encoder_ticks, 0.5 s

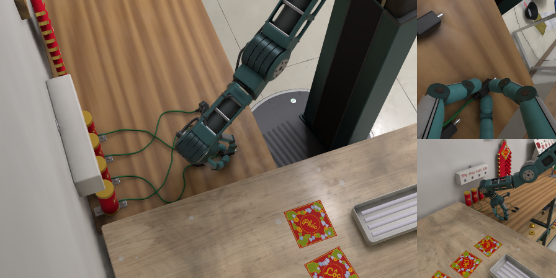R joints -15 41 36 -24 -105 -103, 441 94 20, -58 14 -80, -17 94 30, 15, tips 0 -17 152, 11 6 153, -15 9 152. Torso joints 735. Base. Camera 886 696 1479, -26 -40 -88, -84 54 0
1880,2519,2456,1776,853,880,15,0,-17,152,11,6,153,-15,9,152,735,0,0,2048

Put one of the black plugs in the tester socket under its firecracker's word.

1884,2511,2513,1768,811,857,0,0,-10,149,4,2,149,-5,3,148,735,0,0,2048
